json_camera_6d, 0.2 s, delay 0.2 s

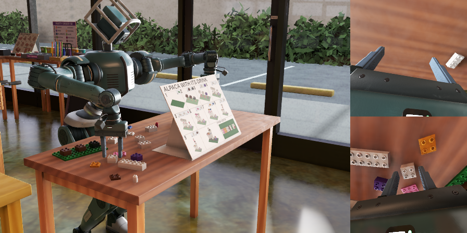R -229 137 1397, 0 97 24, -100 -2 7, 47. L 180 -107 2028, -1 97 24, -64 18 -74, 110. Base. Camera 503, 1 -97 -24
{"right": {"position": [-0.229, 0.137, 1.397], "rotation": [-0.070, 0.234, -0.970, -0.998, -0.018, 0.067], "gripper": 0.047}, "left": {"position": [0.180, -0.107, 2.028], "rotation": [0.767, 0.161, -0.622, -0.642, 0.181, -0.745], "gripper": 0.110}, "base": [0.000, 0.000, 0.000]}

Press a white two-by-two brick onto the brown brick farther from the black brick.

{"right": {"position": [-0.229, 0.148, 1.400], "rotation": [-0.070, 0.234, -0.970, -0.998, -0.017, 0.068], "gripper": 0.047}, "left": {"position": [0.180, -0.107, 2.028], "rotation": [0.766, 0.161, -0.622, -0.642, 0.181, -0.745], "gripper": 0.110}, "base": [0.000, 0.000, 0.000]}
